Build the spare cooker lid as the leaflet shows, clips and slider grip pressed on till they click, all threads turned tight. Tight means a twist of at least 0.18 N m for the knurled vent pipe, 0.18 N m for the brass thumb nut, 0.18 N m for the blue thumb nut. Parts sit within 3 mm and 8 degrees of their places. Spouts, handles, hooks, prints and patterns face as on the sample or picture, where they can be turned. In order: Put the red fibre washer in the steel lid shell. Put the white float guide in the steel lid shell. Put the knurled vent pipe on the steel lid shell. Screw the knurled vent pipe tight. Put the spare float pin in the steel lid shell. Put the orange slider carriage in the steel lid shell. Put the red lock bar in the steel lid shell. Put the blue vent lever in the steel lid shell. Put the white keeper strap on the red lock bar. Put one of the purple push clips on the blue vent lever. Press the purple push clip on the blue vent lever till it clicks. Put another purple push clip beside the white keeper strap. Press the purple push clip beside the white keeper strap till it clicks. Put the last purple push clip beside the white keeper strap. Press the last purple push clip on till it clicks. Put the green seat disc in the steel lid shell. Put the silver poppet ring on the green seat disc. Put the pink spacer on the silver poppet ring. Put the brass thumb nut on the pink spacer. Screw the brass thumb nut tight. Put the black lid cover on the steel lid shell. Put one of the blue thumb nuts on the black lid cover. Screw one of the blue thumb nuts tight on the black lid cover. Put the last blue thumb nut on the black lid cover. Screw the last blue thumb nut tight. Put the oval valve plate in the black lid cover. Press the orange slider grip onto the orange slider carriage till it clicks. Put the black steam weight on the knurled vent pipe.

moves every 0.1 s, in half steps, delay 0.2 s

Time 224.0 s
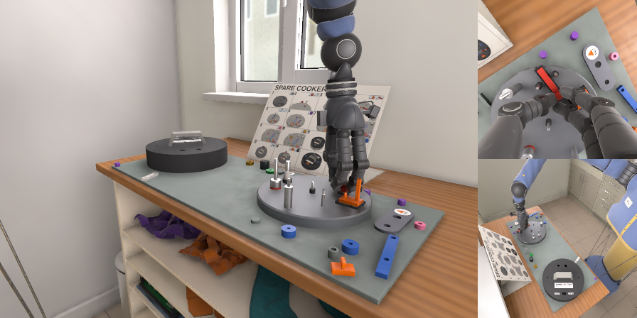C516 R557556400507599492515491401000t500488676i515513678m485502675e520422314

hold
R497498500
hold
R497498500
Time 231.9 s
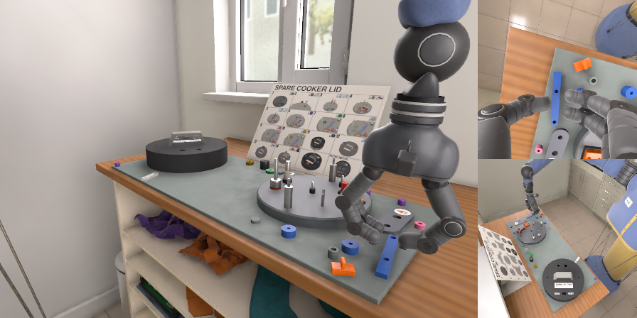C516 R557561347496600503417495556021t500477658i515521660m485521660e508442256

R496524501e503506503
R496514501e504504507
hold
hold
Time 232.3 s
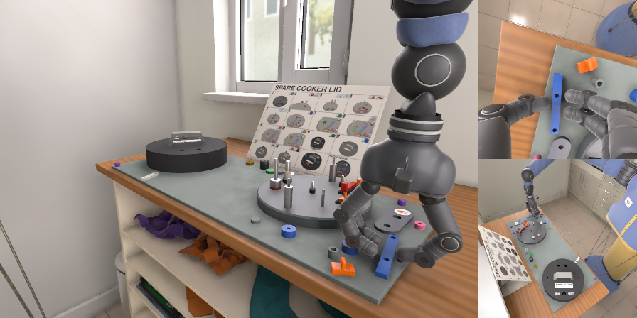C516 R557566347496600503417495556021t500477659i515521660m485521660e508444257

hold
Rt500505500i500496500m500496500
Rt500506500i500495500m500495500
hold
Rt500504500i500495500m500495500
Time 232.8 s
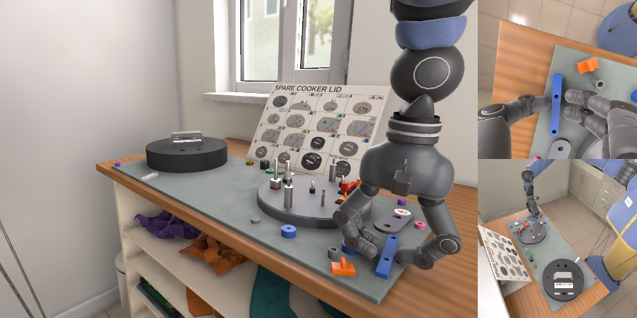C516 R557567347496600503417495556020t500478659i515521660m485520660e508444257

Rt500503500i500495500m500495500
Rt500503500i500495500
Rt500499499i500500499m500499500
Rt500501498i500499499m500499499
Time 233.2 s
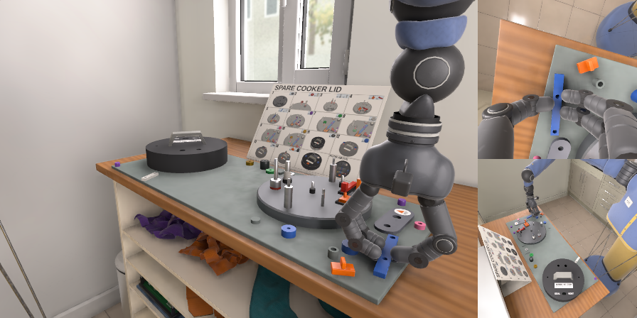C516 R557567347496600503417495556009t500484659i515515660m485515660e508444257

Rt500503497i500498498m500498498
Rt500505497i500497498m500497498
R499494501
R497484503i500496498m500496498
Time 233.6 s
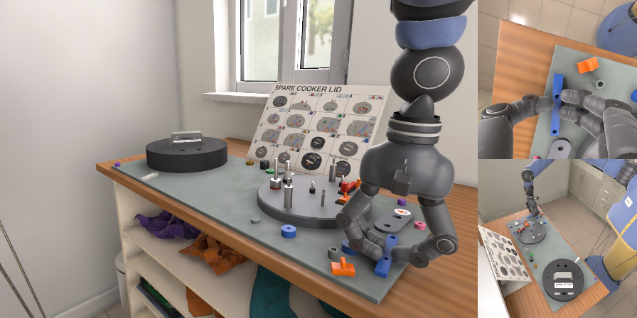C516 R557567347496600503417495556009t500483659i515514660m485514660e508444257

R496472507500504500500
R491460525500524500500i500496499
R485454545500548500500
R478452564500566500500e513488531
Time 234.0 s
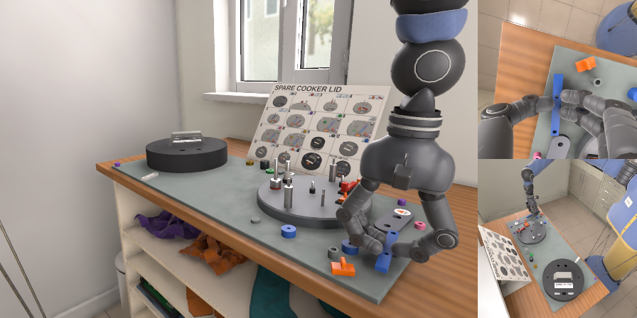C516 R557564348496600503418495557008t500483659i515514660m485514660e508443257

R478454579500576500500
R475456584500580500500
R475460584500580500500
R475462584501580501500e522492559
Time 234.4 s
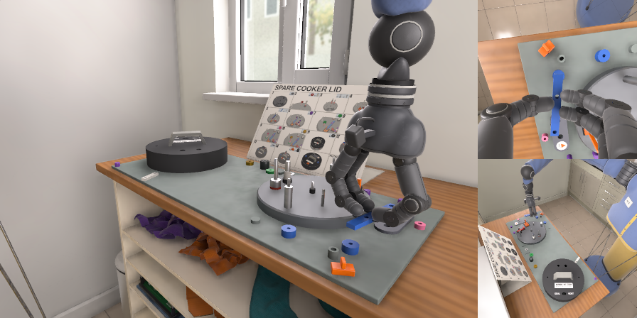C516 R554555361498600505451495587008t500483659i515514660m485514660e511441263

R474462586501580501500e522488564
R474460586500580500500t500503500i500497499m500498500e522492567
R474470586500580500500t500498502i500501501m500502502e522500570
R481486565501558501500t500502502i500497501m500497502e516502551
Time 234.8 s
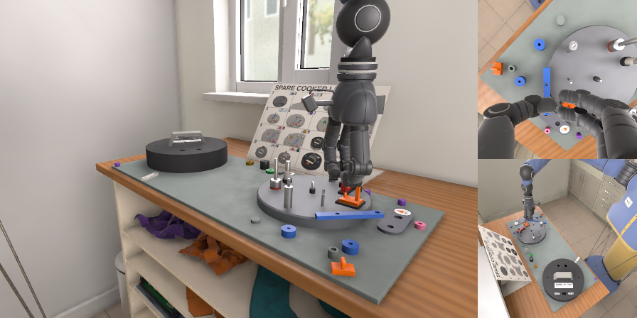C516 R549547379501600505509495599001t500487656i515511659m485511658e515438275

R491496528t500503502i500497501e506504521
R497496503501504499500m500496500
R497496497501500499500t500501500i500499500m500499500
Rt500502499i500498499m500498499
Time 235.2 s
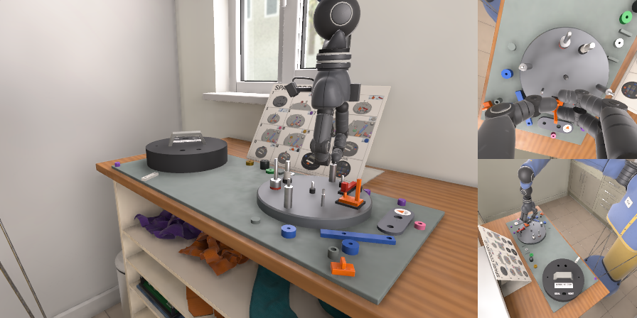C516 R546543392502600504548496588000t500489658i515509660m485509660e519437286

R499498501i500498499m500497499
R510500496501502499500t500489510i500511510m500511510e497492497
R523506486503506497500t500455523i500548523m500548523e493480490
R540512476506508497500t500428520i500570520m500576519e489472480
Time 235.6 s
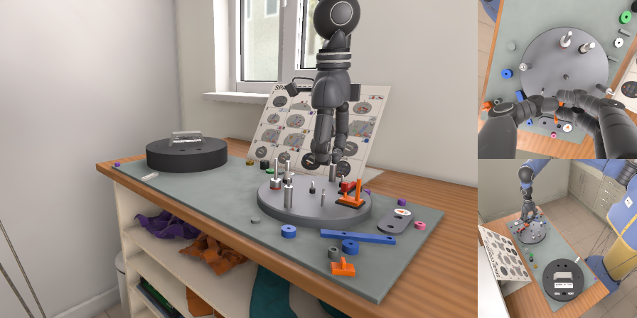C516 R546543392502600505548495588000t500491658i515507659m485507660e519437285

R553516466507512496500t500430508i500570508m500566508e489484474
R559520463507514496500t500456497m500539497e491504467
R556522466507512496500t500481495i500521495m500519495
R543522473506508494500
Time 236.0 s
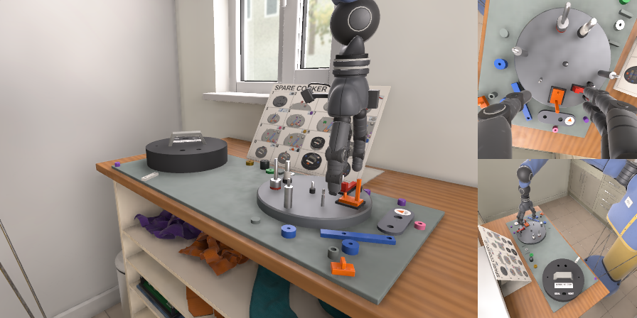C516 R555546387505600507553491584121t500427682i515570683m485572683e517432282

R527518482503506494500t500498499
R510508493t500498500
R500500500t500499500
hold
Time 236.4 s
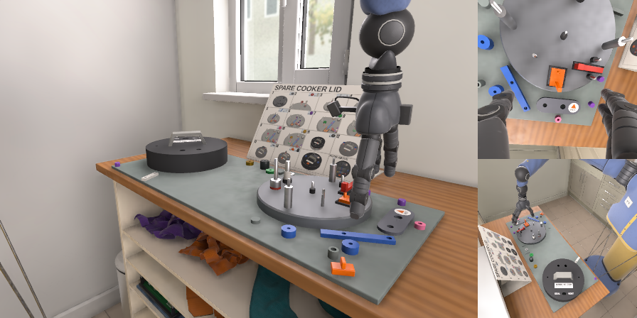C516 R565552381508599511559487580152t500409677i515590678m485590678e516436276

R497498500
hold
hold
R497512500
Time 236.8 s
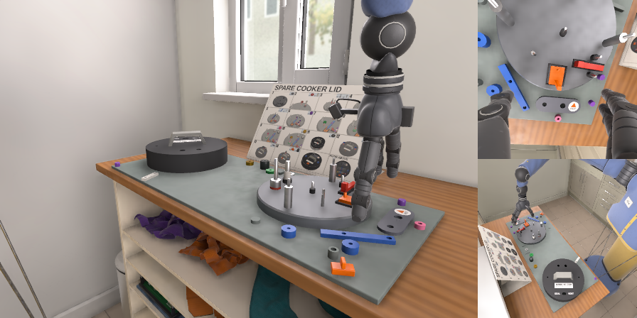C516 R565552380508599511559486580152t500408677i515591678m485590678e516436276

R496528501
R499532501
R499522501
R501510499
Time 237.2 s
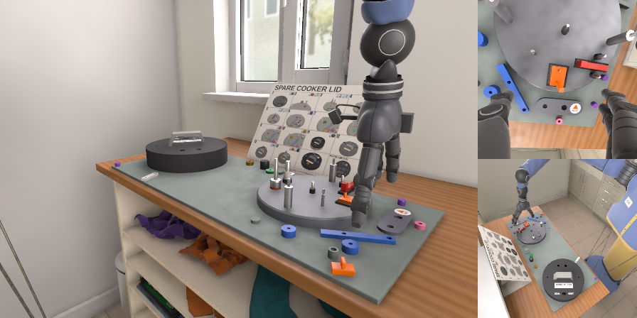C516 R565556380508599511559486580152t500408677i515591678m485590678e516438276

R507500496
R516496491
R523498486
R530498482e499502496
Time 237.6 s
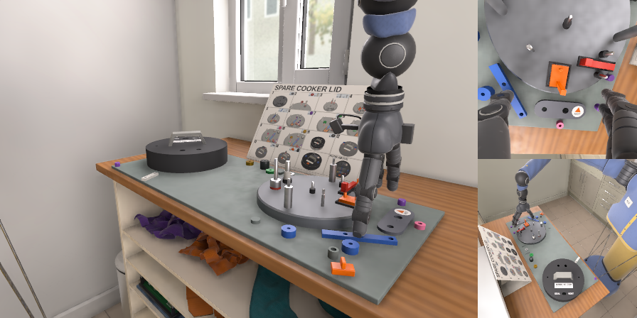C516 R566559380508599511559486580152t500408677i515591678m485590678e516440277

R532496481e499500496
R530496482e499500496
R526498484
R517498489
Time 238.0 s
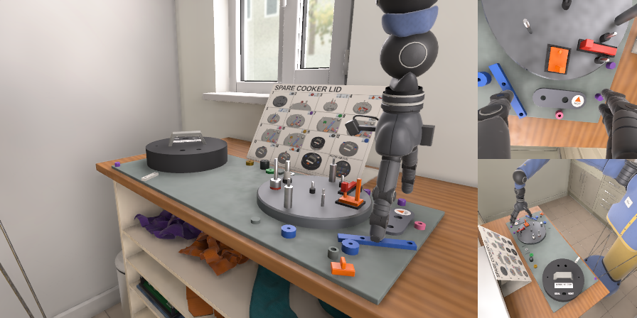C516 R573559376508599511559486580152t500408677i515591678m485590678e516440276

R510496493t500501499
R503488497
R500480500
R497474500t500499500
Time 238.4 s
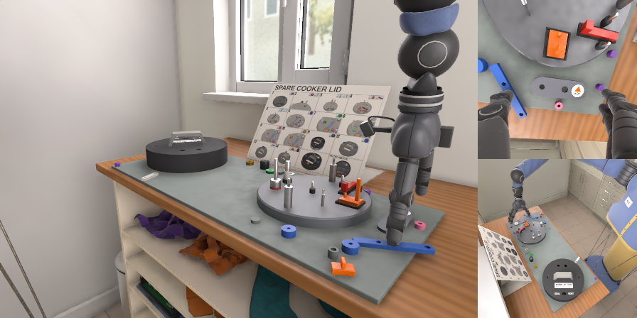C516 R578559373508599511559487580152t500408677i515591678m485590678e516440276

R497474500
R496480501
R497490503
hold
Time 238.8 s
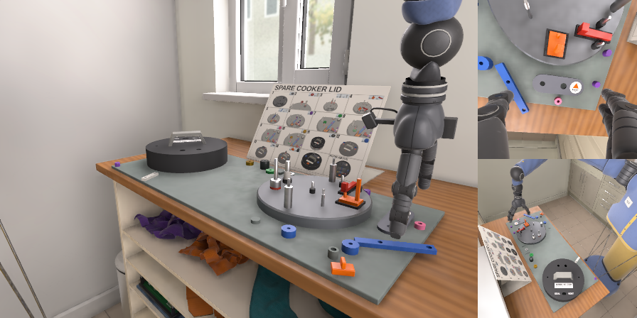C516 R578555373508599511559486580152t500408676i515591678m485590678e516438275

hold
R493498496500498500500t500505500i500495500m500495500
R489498491499494501500t500513500i500488500m500488500
R486500488499492501500i500488500m500488500
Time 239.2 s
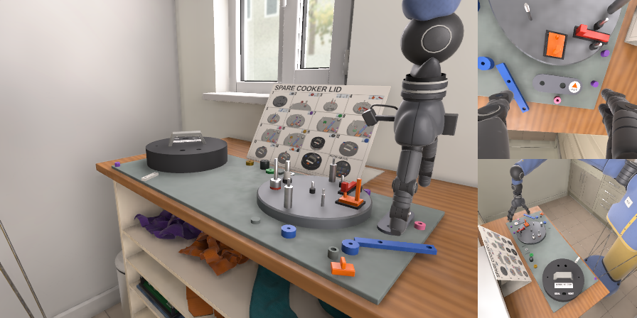C516 R578554373508599511559486580152t500408676i515591678m485590678e516438275

R485500487499490501500t500511500i500489500m500489500
R483502485499488501500t500507500i500489500m500489500
R483500485499488501500t500506500i500488500m500488500
R482502484499488501500t500506500i500489500m500489500
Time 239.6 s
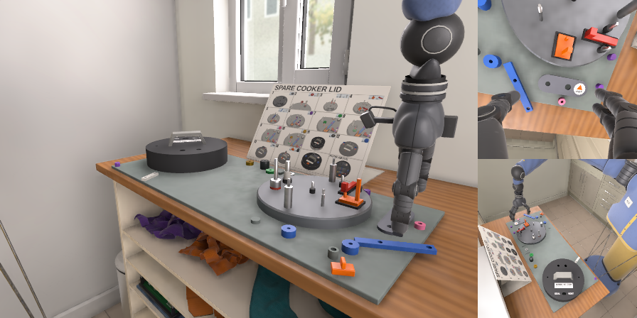C516 R576555371507599511554487583134t500421676i515577678m485577678e515438273

R482502481496488501500t500506500i500489500m500489500e496498490
R482502481496488501500t500507500i500488500m500488500e497496494
R481502482497486503500t500508500i500488500m500488500e497498494
R481504482497486503500t500509500i500488500m500488500
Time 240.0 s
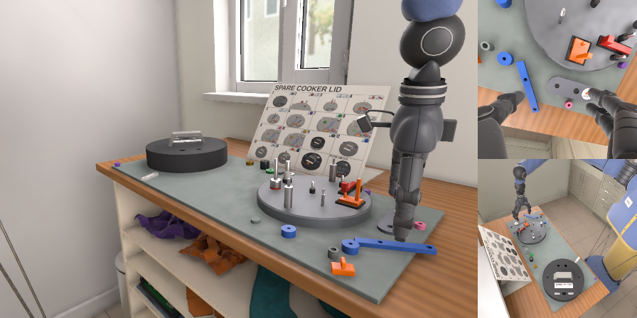C516 R572556367505599510546489588113t500429677i515564678m485564678e514438270

R482502481497486500500t500509500i500488497m500488497
R482500484497488500500t500509500i500488492m500488492
R483500485497490500500t500509500i500488487m500488487
R486502488499490501500t500509500i500488485m500488485
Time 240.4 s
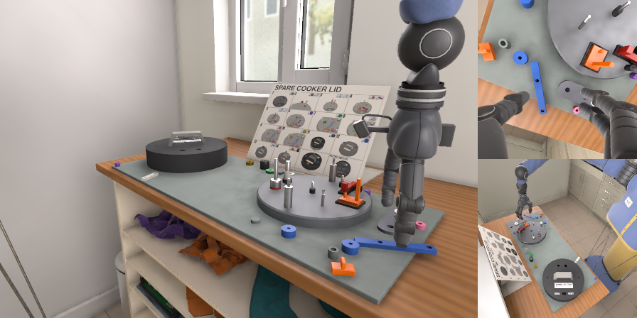C516 R569557363503600508537491592088t500439677i515550678m485550678e512437267

R488502490499490501500t500510497i500489489m500489489
R488502490497492500500t500512490i500490494m500490494
R488502490497492500500t500512486i500491498m500491498
R489502491499494501500t500512485i500495500m500495500
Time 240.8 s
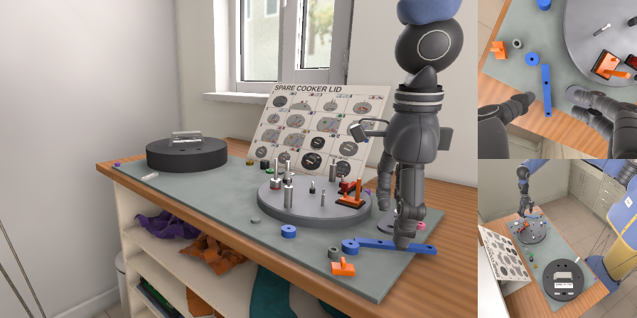C516 R566558360502600507530493595061t500450676i515533662m485533662e511437265

R490500493499494501500t500511490i500495500m500495500
R492500494497494500500t500508495i500495500m500495500
R492500494499494499500t500506499
R493502496t500505500
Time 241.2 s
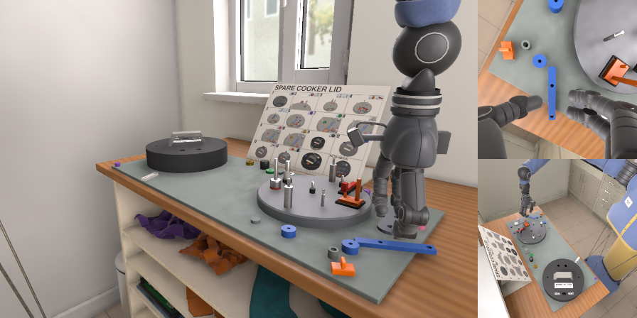C516 R564559358501600506525494597037t500466660i515525660m485525660e511437264

R493502496t500506500
R493502498t500503500
R496502501t500503499i500498499m500498499
Rt500500499i500499500m500499500
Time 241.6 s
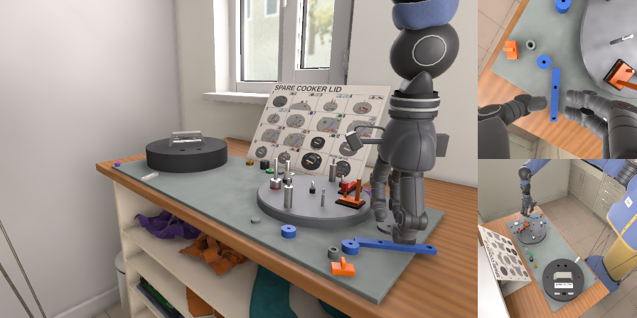C516 R563560356501600505522494597026t500473659i515521660m485521660e511438263

Rt500502499i500498499m500498499
R497496500t500502501i500501501m500501501
Rt500502500i500499500m500499500
R497498500t500502501i500501501m500501501
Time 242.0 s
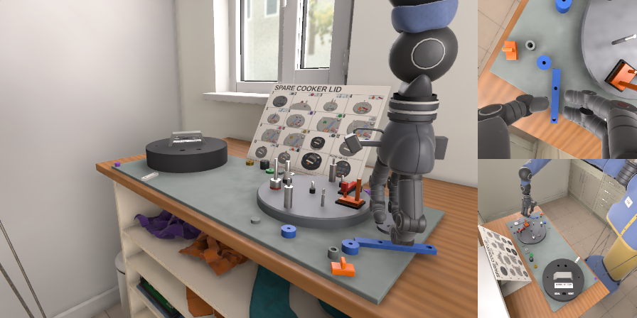C516 R563561356501600505522494597022t500475658i515520659m485520659e511438263

R497510500
R497524500
R497526500e505510509
R497520500500498500500
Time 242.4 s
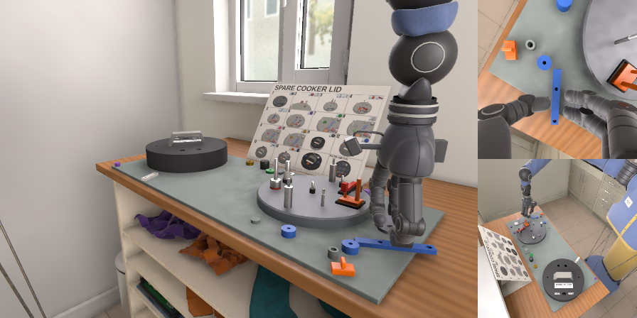C516 R563563356501600505522494597020t500478659i515520660m485520660e511439263

hold
R496500501500500500500
hold
hold
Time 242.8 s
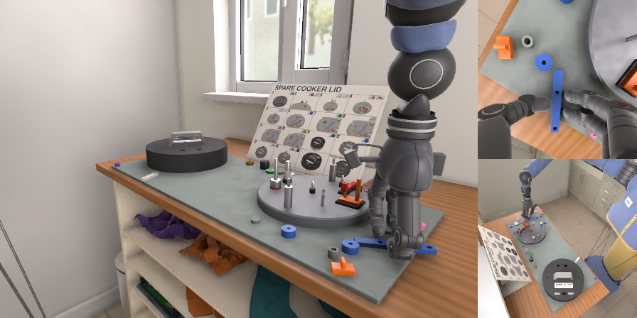C516 R563567356501600505522495597020t500478659i515521660m485521660e511440264

Rt500504500i500496500m500496500
Rt500505500i500495500m500495500
Ri500495500m500495500
Rt500504500i500495500m500495500
Rt500503500i500495500m500495500
